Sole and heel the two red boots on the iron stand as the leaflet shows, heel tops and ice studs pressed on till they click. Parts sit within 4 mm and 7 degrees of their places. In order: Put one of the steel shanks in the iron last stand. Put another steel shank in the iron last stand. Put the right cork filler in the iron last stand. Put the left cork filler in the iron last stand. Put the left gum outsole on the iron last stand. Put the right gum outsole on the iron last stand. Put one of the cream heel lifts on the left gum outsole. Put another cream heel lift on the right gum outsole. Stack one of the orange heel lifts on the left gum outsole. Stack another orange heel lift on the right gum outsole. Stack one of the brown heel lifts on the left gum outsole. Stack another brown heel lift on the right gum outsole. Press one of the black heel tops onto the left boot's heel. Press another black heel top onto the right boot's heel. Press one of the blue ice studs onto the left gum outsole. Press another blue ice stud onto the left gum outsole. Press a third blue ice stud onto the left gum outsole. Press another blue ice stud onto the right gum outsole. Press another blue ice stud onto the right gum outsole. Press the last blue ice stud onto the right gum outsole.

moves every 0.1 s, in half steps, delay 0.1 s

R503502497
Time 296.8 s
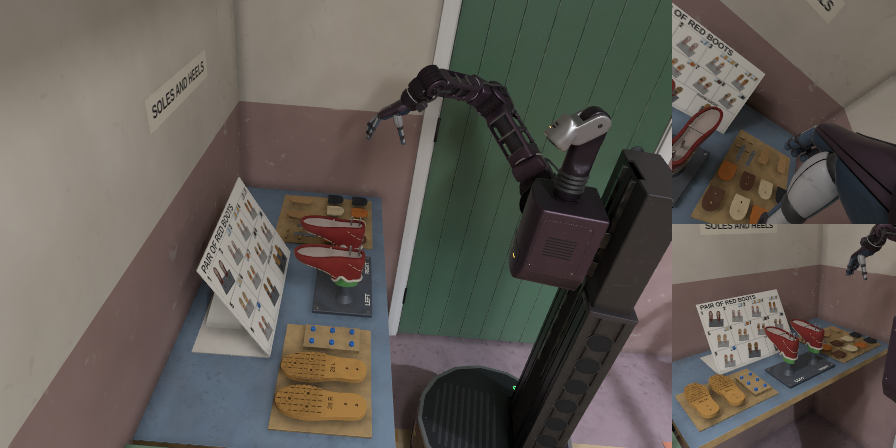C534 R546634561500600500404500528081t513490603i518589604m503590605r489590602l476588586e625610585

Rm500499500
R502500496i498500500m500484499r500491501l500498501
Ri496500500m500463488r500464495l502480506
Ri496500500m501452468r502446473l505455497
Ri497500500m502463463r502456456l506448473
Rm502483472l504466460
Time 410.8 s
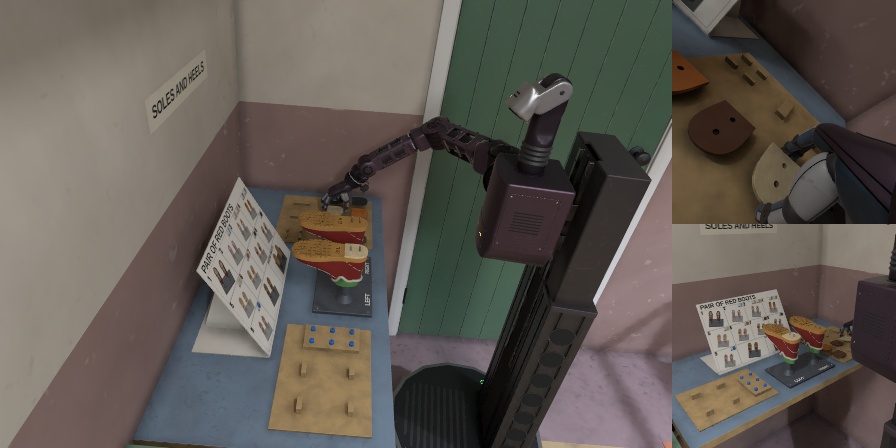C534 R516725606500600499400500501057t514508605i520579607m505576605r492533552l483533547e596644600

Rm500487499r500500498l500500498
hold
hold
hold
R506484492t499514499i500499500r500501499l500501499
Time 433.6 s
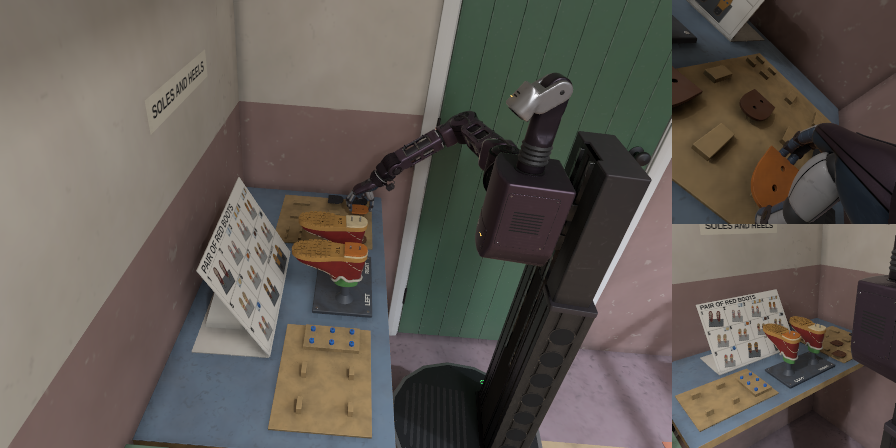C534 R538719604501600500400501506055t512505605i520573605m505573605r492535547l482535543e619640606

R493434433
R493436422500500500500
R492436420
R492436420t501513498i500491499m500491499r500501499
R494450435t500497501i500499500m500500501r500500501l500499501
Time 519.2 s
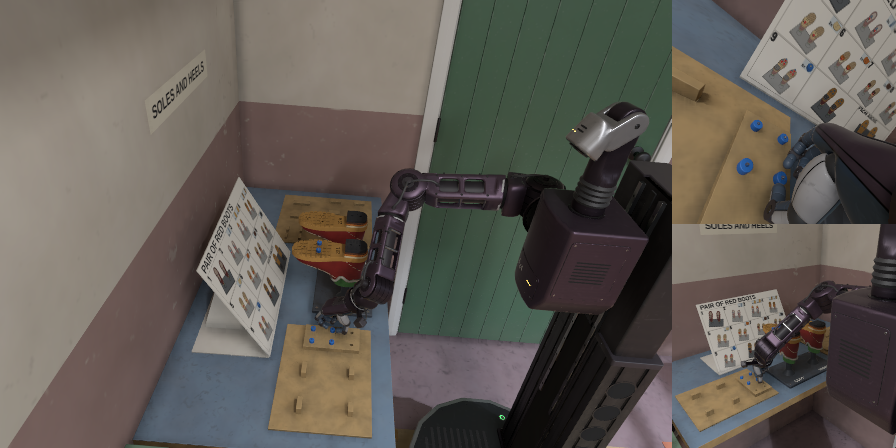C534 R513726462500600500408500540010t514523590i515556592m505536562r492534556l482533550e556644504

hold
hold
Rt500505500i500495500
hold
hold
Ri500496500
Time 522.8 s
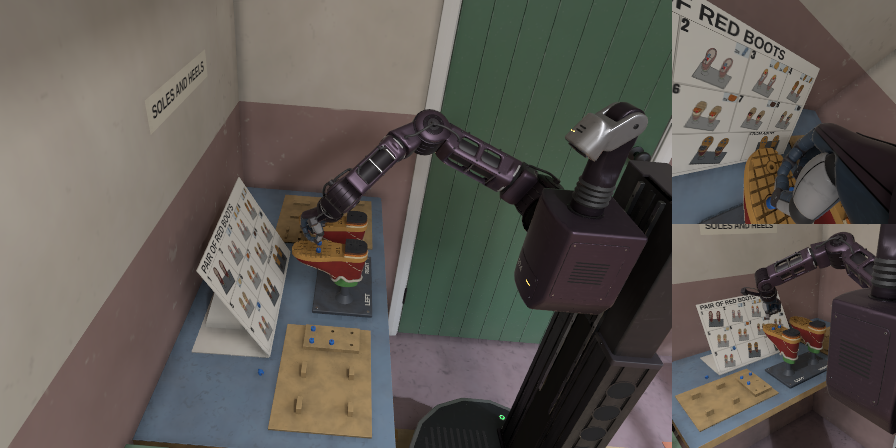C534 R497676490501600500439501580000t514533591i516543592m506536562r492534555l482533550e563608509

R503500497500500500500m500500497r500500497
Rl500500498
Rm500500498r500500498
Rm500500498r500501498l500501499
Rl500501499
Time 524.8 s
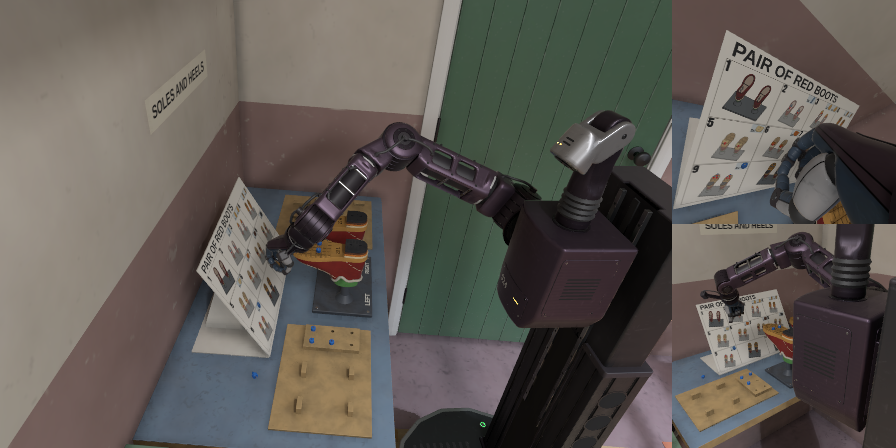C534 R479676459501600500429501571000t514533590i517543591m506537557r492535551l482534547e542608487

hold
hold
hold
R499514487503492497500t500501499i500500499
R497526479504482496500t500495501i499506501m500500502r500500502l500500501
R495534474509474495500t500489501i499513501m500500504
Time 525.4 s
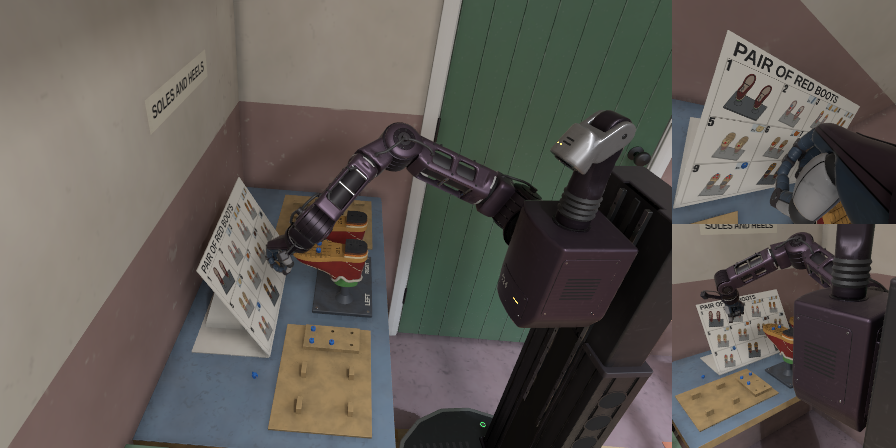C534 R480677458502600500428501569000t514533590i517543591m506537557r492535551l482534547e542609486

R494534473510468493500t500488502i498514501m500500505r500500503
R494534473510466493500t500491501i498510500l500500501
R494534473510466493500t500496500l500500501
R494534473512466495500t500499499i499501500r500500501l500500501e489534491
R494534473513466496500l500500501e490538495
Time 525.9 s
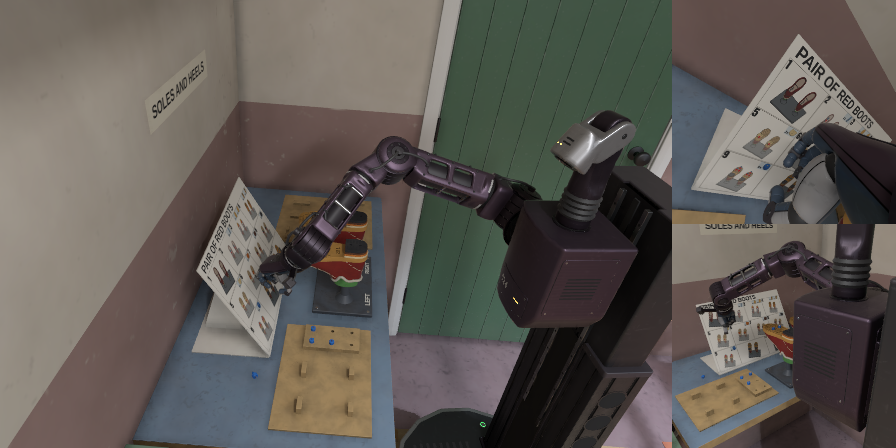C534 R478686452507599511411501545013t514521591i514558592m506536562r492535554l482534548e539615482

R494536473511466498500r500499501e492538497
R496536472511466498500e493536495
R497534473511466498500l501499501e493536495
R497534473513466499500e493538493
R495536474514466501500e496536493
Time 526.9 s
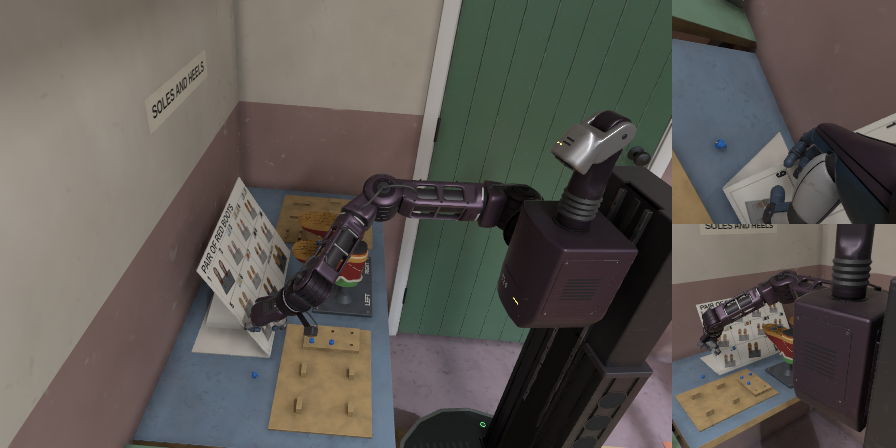C534 R474704439494593536402501482013t514521591i514558592m506536563r492534555l482533550e536636478

R497536473513466505500e503530494
R497534476513464505500e502526493
R498534474511466506500e502530493
R498536474510466507500e503536497
R498536474510466507500
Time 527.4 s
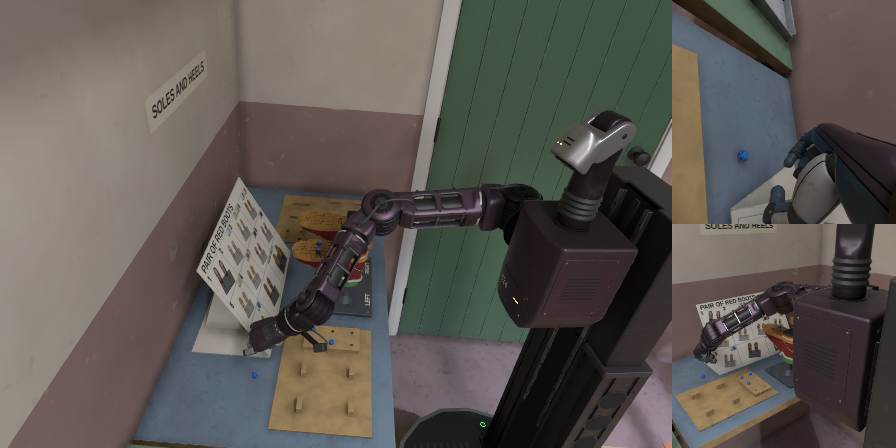C534 R472714432478588542412501452013t514521591i514558592m506536563r492534555l482533550e536645475

R497536476511466509500
R497532479508472509500
R498528480505480506500e507530496
R499518487503488503500
hold
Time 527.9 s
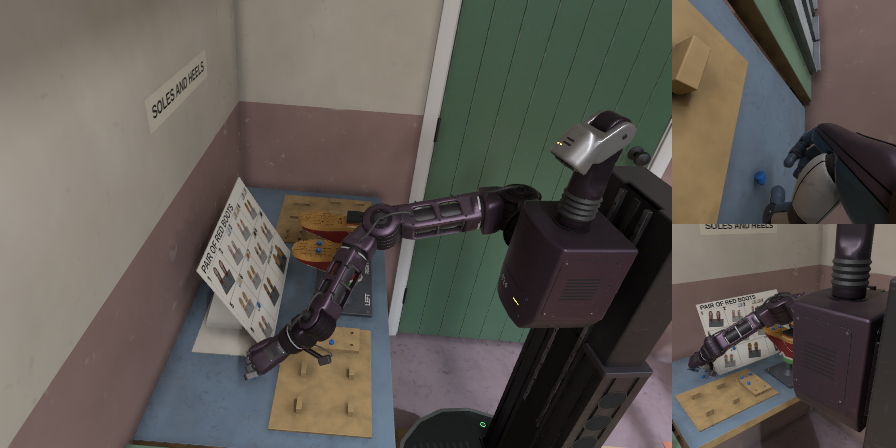C534 R470722426460582541429501430013t514521591i514558592m506536563r492534555l482533550e538653473

hold
hold
R491510508
R481520518
R485530514
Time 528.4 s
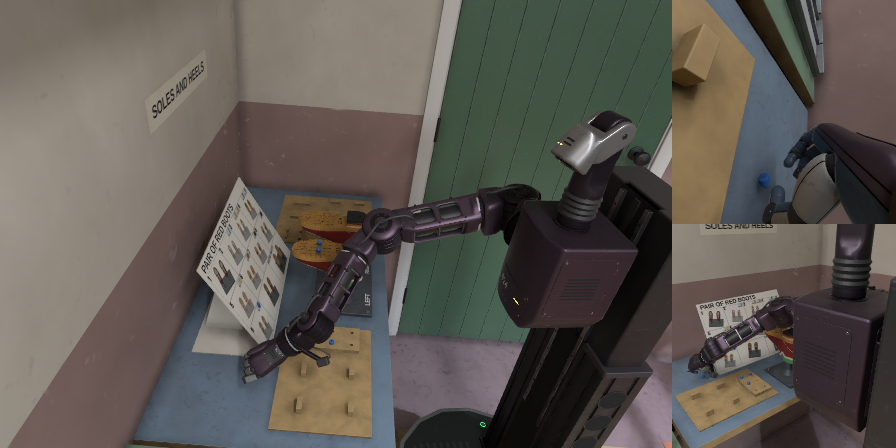C534 R468724427459582540430501428013t514521591i514558592m506536563r492534555l482533550e538655473

R494532505
R500526500
R501516499
R501508499
hold
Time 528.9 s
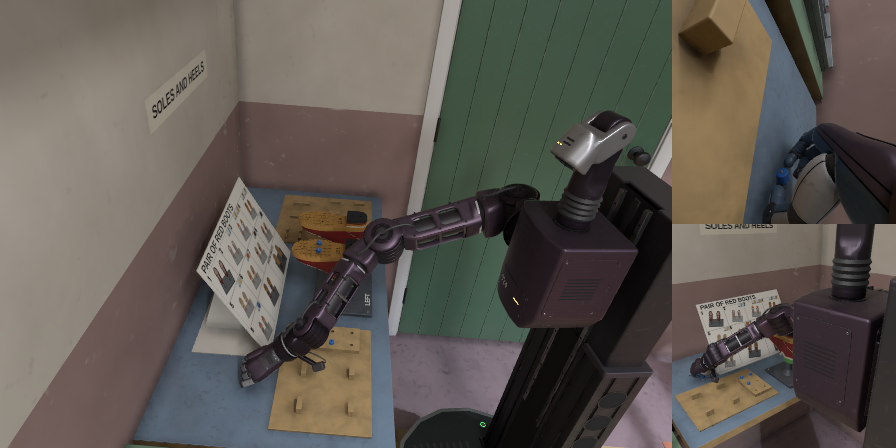C534 R467730428459582540430501428013t514521591i514557592m506536563r492534555l482533550e540660470

R501502499
Rt501505500i501495500
hold
Rt500504500
Rt500502500i501495500
Ri501495500
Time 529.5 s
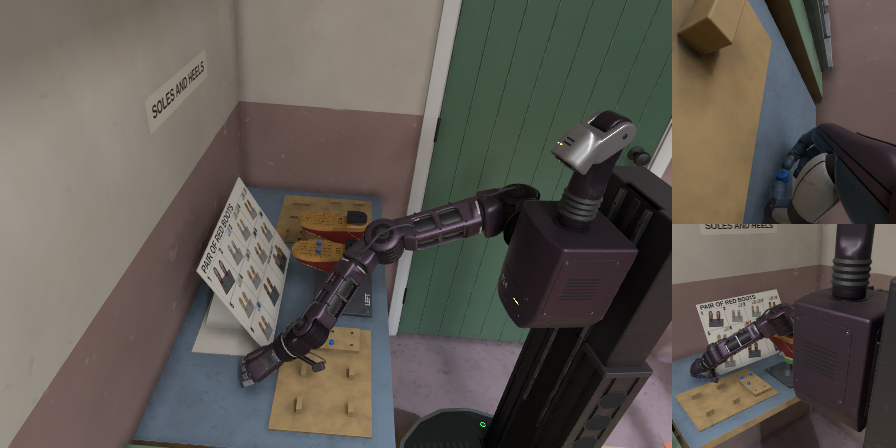C534 R467730428459582540430500429007t515525591i515553592m506536563r492534555l482533550e540660470

Rt500502500i500495500
Rt500502500i500495500
Rt500499500i500499500
Rt501502498i501497498m500500499r500500499
Rt501506496i501494496m500500497r500500497l500500498
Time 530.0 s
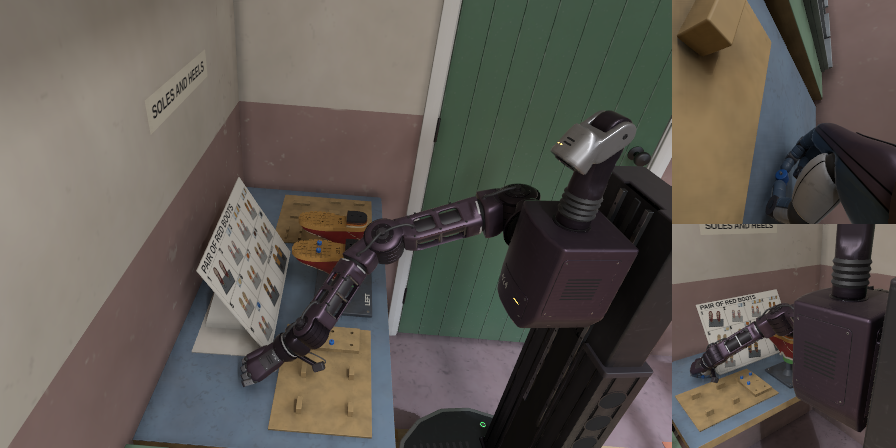C534 R467730428459582540430500428004t514526591i515549592m506536563r492534555l482533550e540660470

Rt501508496i501493496
Rt500506498i501495498m500500497l501500498
Rt500504499i501496499m500500497r500500498l501501498
Rt500502500i500497500r500500498
Ri500497499m500500497r500500498l500500498
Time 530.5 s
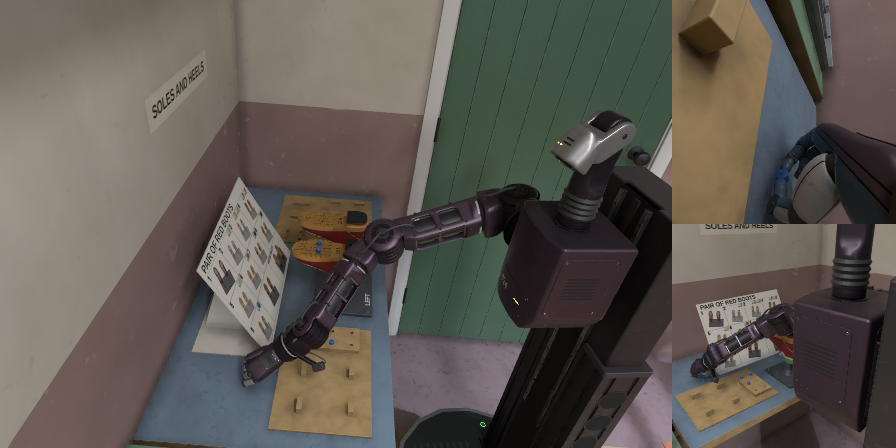C534 R467730428459582540430500429003t514527590i516548591m506537558r492534552l483533547e540660470

Rt501504499i501496499r500500498l500500498
R501494499t501503499i501497499m500500497r500500498
R501486499m500501498r500501498
R500480500l500501499
R501474499
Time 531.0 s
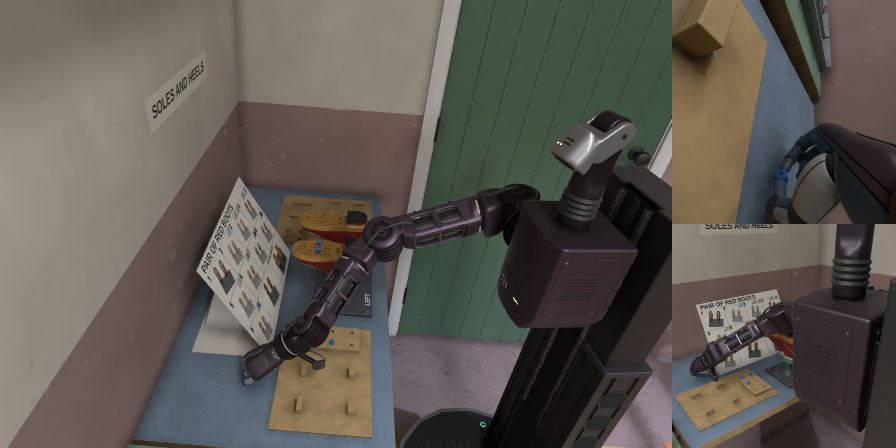C534 R467729428459582540430501429003t515527590i516548592m506537555r492534549l482533545e539659471

R501460499
R503448500500502500500
R517452506494506497500e490456531
R530462515490510493500
R544478525485516487500t500504498i500496498r499501500
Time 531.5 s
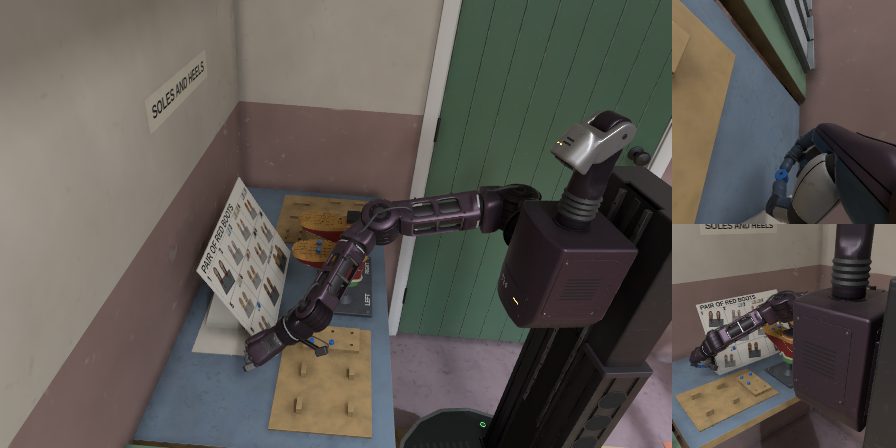C534 R469717429462584539428499431004t515527590i516548592m506538554r492535549l482534544e537651476

R551492529482522484500t500505498
R554498532481526482500t500506498i500495497m500500499r500501499l500501499
R555498531478526482500t501506497i501494496
R555500531477524483500t501507497i501493496e513492561
R557502532475524485500t501508496r500501499
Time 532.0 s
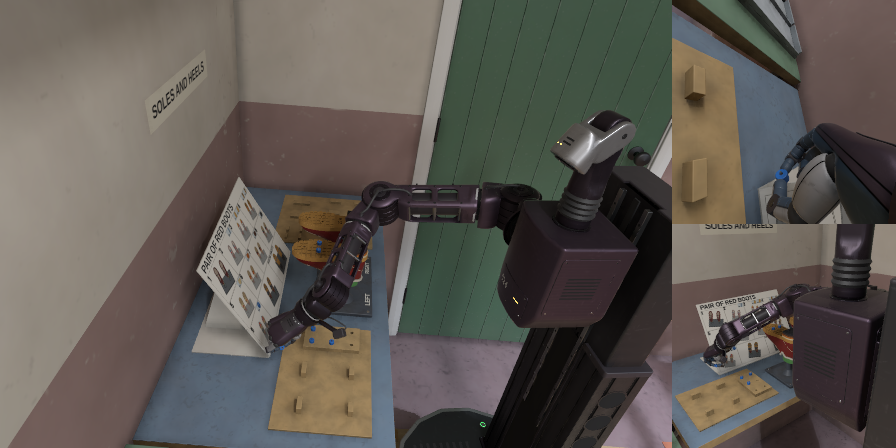C534 R483715437482594529415500447003t515527590i515548591m506538553r492536548l482535543e538647492

R557502532477526486500t501508497
R555502533475526488500i502492496
R555504533474524489500t501508497
R557504532475524490500
R557504532475524490500e534508558
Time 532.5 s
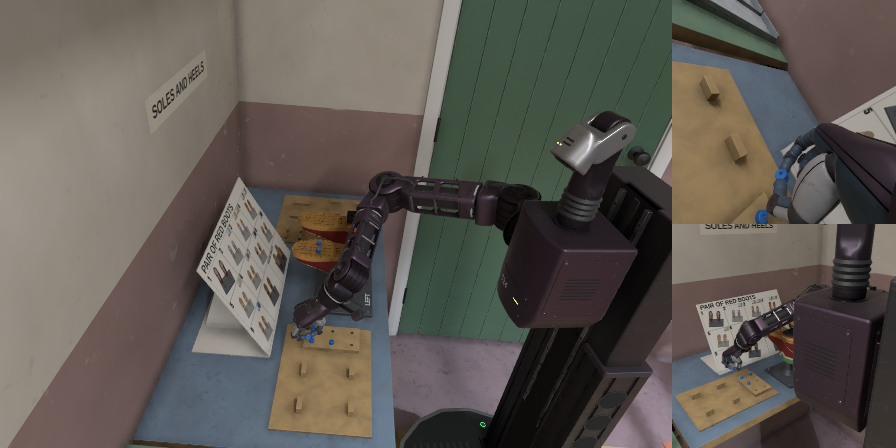C534 R498715446497600507405499468002t515528590i517548591m506538553r492536547l482535543e545649509

R558504534473524492500e540506561
R560506532473524495500t501507497i500493496m500500499
R557504532473524495500t501506498i499494497
R557506532473524495500t501507497i500493496
R557508532473524497500i501492496
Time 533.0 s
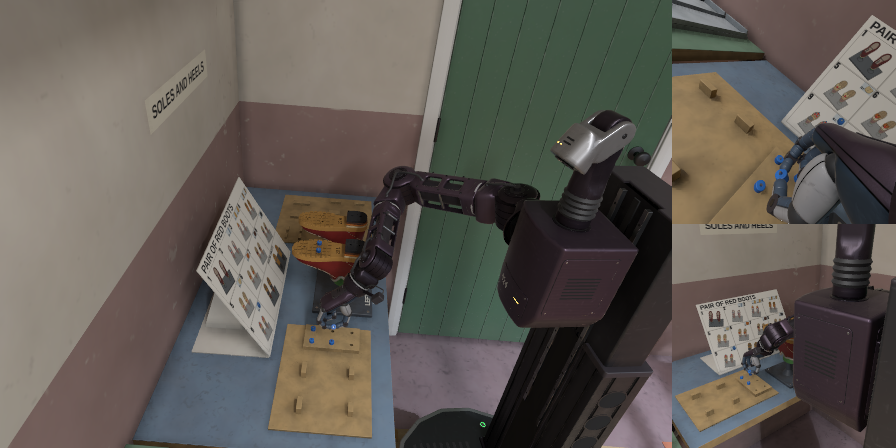C534 R514715454501598482400500491003t514528590i515548592m506538552r492536547l482535543e556653525

R555514531477522499500i501493496
R551520526482516501500t501506498i501494497
R530530515489510500500t501505498
R510536505t501503499i501496498m500500501
R500526497500500500500r500499501
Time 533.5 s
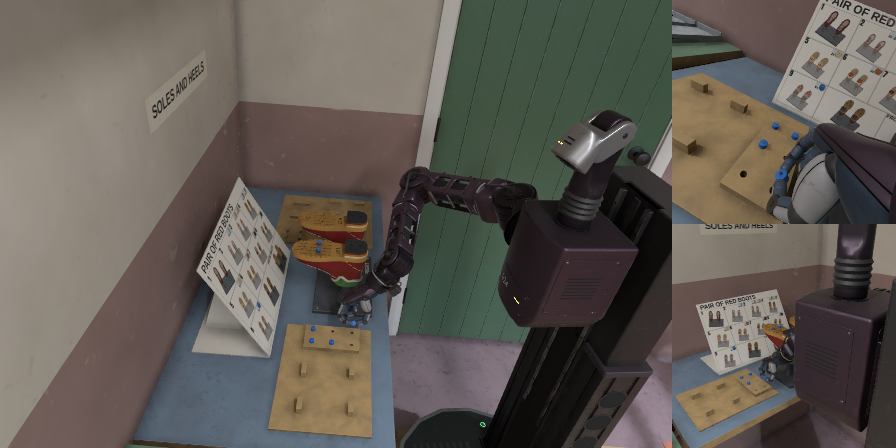C534 R526720461498594466400500506003t515527590i515548592m506538552r492536547l482535543e570658536

Rm500500502l500499501
hold
hold
R500510492e492498494
R499518484
R498518489
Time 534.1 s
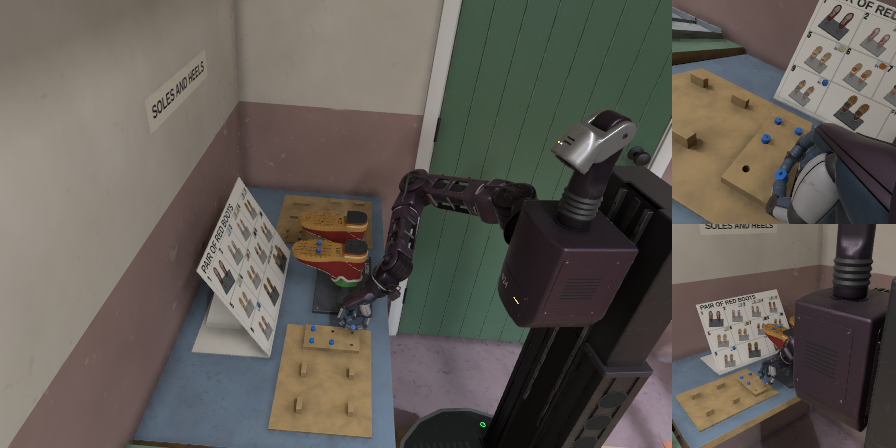C534 R525723460498594466400500506003t515527591i516548592m506538554r492535548l482534544e569660534

R500514497
R501510501
R501510504
hold
R500504503
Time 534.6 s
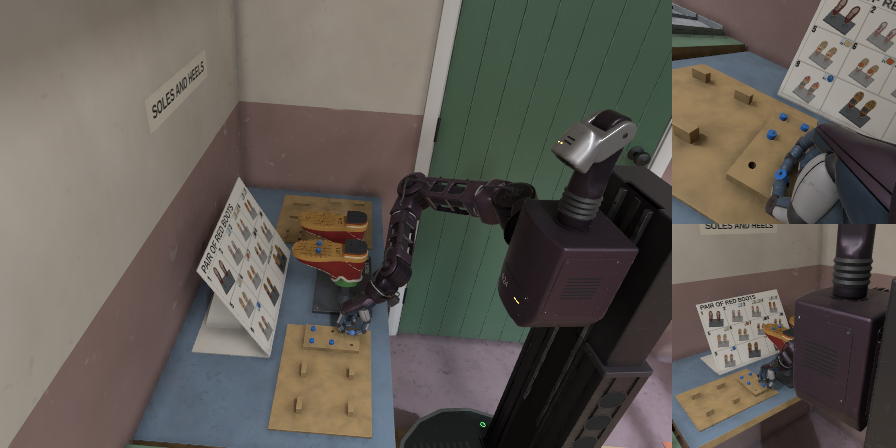C534 R525727459498594466400500506003t515527590i516548591m506538554r492535548l482534544e568662533

R500502503
R501502504
R501502504
R501502504
hold
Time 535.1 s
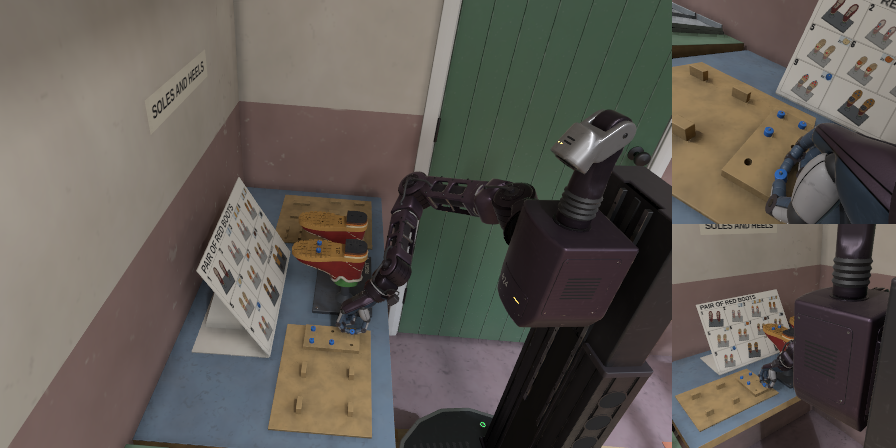C534 R525727460498594466400500506003t515527591i516548591m506538554r492535548l482534544e569661534

Rt500503499i500497499
Rt500501500i500499500
Rt500499500i500501500
Rt500496500i500503500
Rt500494500i500505499
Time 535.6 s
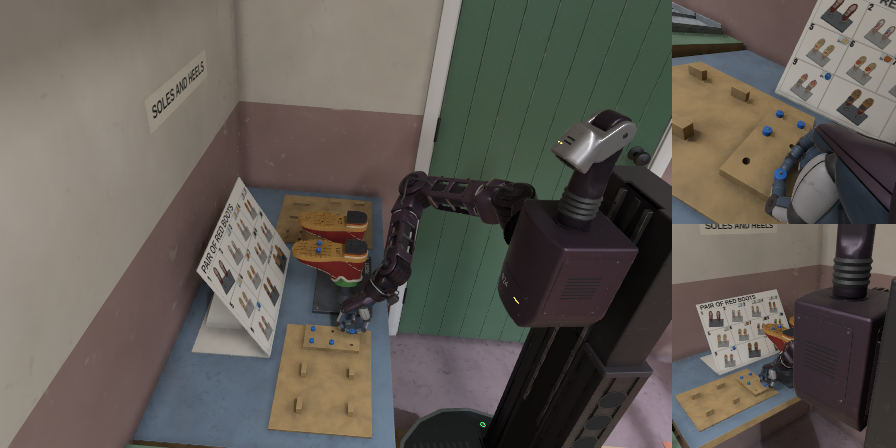C534 R525727461498594466400500506004t515527591i515548592m506538554r492535548l482534544e570661534

Rt499494501i499507500m500499504r500499503l500499502
Rt499499500m500499506r500499504l501498503
Ri499503500m500499506r500499503l501499505
Rm500500504
R500494497t499501500r500500502
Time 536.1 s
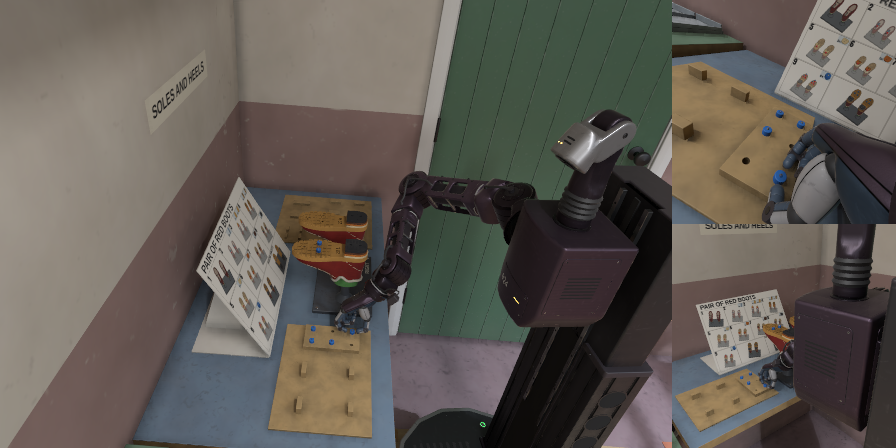C534 R525727461498594466400500506012t515522591i515556592m506536560r492534552l482533547e570661534

R500486497
R501480499m500500501l500500501
R503478497506498500500r500500502
R500480494516496499500
R500484494527494500500
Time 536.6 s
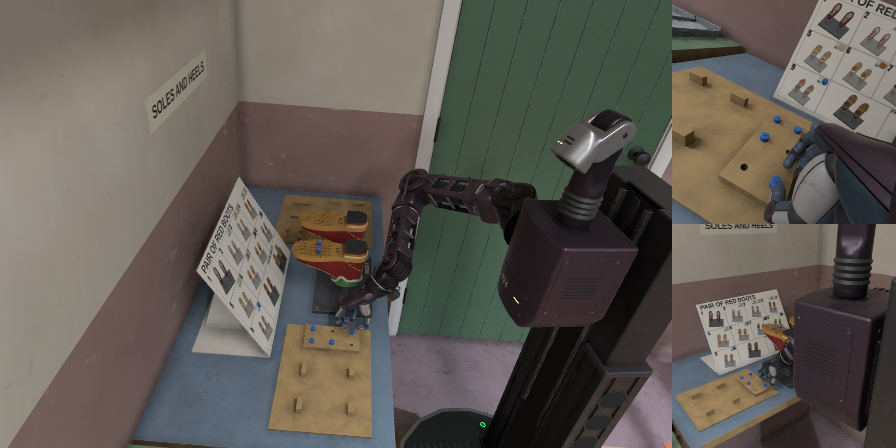C534 R525723461498595468400500505011t514523591i514556591m506536562r492534554l482533550e569659535

R500486494534492499500
R500488494534490499500e460482471
R502486496530492500500
R500486497523494501500
R500492497513498499500
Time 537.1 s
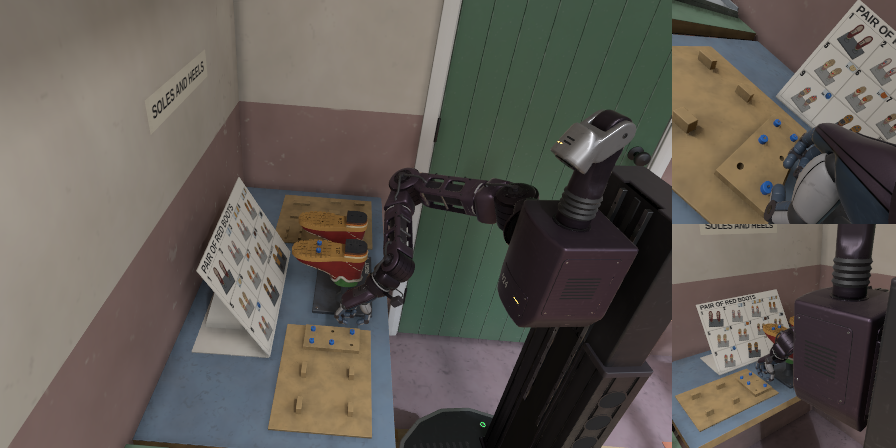C534 R525718461500600494400500498011t514523591i514556591m506536562r492534555l482533550e560656528

hold
hold
hold
R501520499
R501538499501498501500
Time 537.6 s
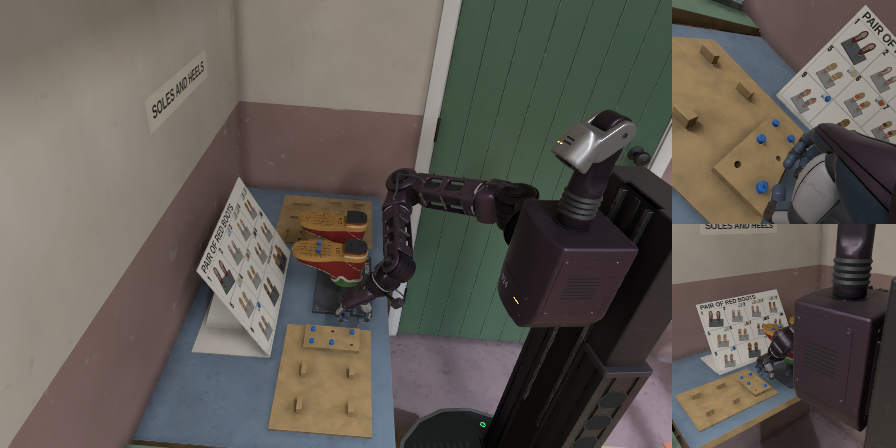C534 R525718461500600500400500497011t514523591i514556591m506536562r492534555l482533550e559655527

R501542499
R501536499
R503528497
R501518499
hold
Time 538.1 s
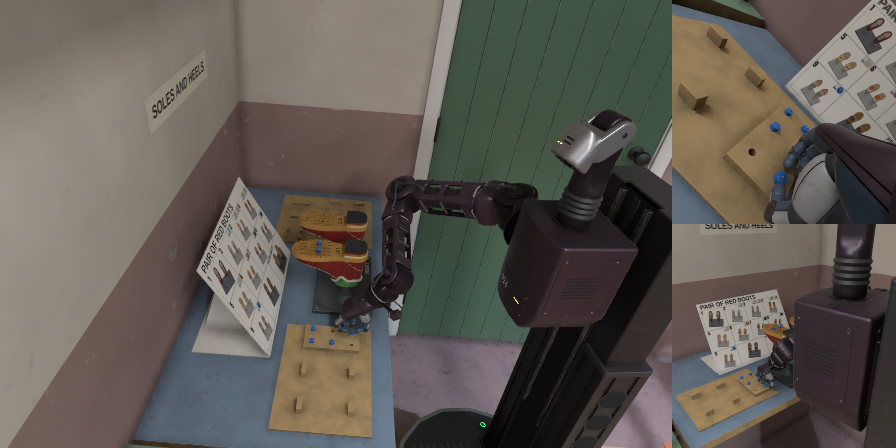C534 R525727461500600500400500497011t514523591i514556591m506536562r492534555l482533550e559660525

R501504499
Rt501505500i501496501
hold
Ri500496501
Rt500502500i500495500
Ri500495500
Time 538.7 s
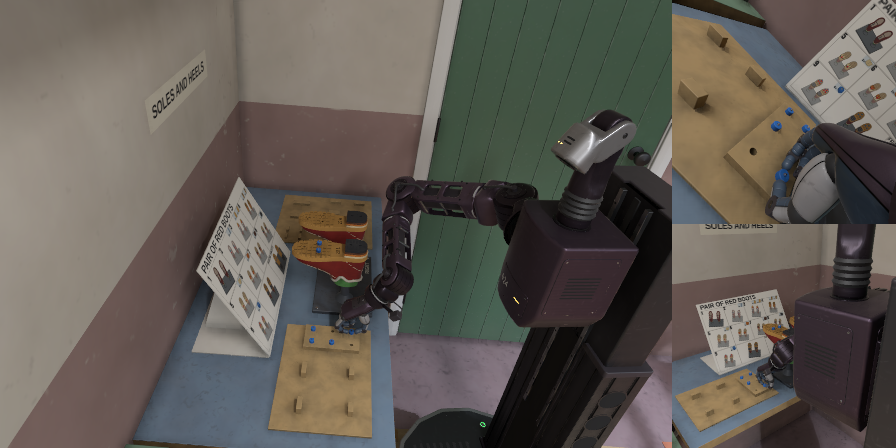C534 R525727461500600500400500497005t515527591i515552591m506536562r492534555l482533550e559661525

Rt500496500
Rt500500499i500499499
Rt501504498i501497498m500500498r500500498l500500498
Rt501508496i501496497m500500497
Rt501507497r500500498l501500498
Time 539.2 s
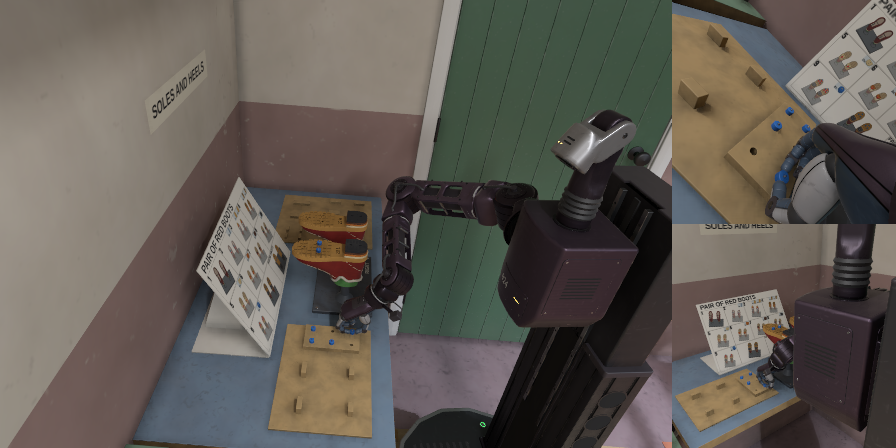C534 R525727461500600500400500497004t515526590i515549591m506536562r492534555l482533550e559661525

Rt501507498i501494498m500500497r500500498l501500498
Rm500500497r500500498
Ri501493498r500500498l500500498
R501502499i501493497m500500497r500500498l500500498
R501494499
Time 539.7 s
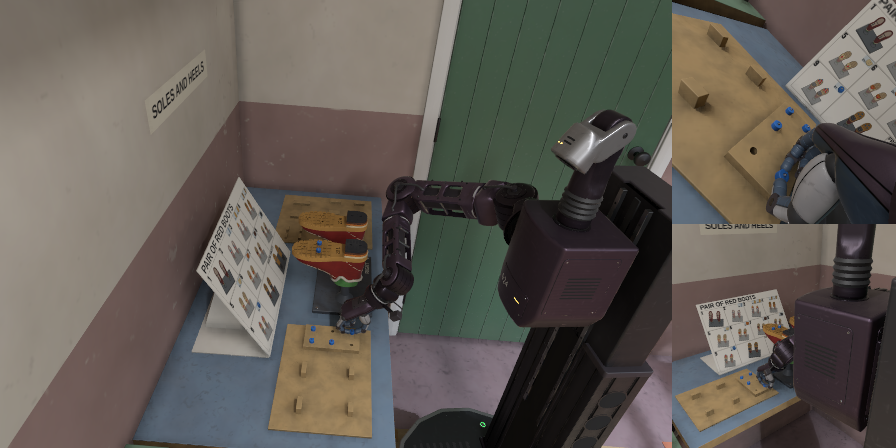C534 R525727461500600500400500497002t515528590i516549591m506536557r492534551l483533547e559661525

R501484499t500507497m500500497r499500498l500500498
R500472497e494478505
R499464499500504500500
R500448500500512500500t501507497m500501499r500501498l500501499e489464502
R499434499500520500500e469426490
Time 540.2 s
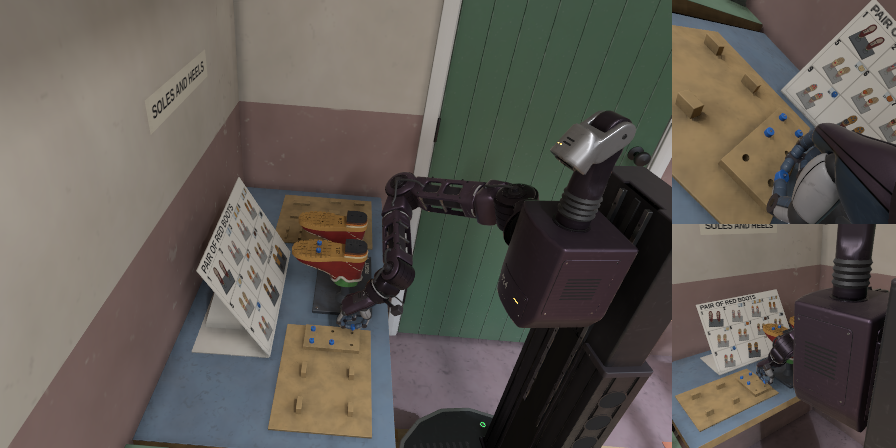C534 R525721461500600500400500498002t514528590i515549591m506536554r491534549l482533544e559658526

R494422505500528500500e457380477
R484410518501534499500
R475408529501536499500e490368480
R470408533501538499500e505376487
R466410537501538499500e517390489
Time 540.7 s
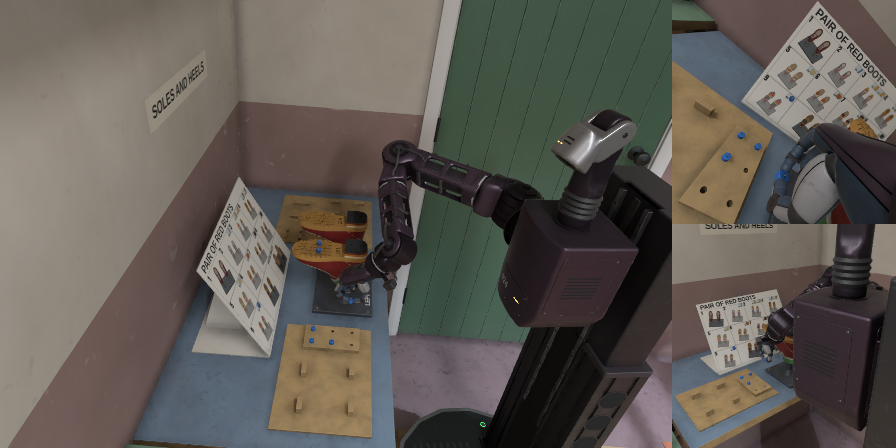C534 R522699465500600500403500524003t515528590i515549591m506537553r492535547l482534543e552630522

R463414539500538500500e525396488
R458422546500538500500e529406487
R451430553501538499500e529424487
R442452561503538500500e520448487
R438480568501538501500e506482492
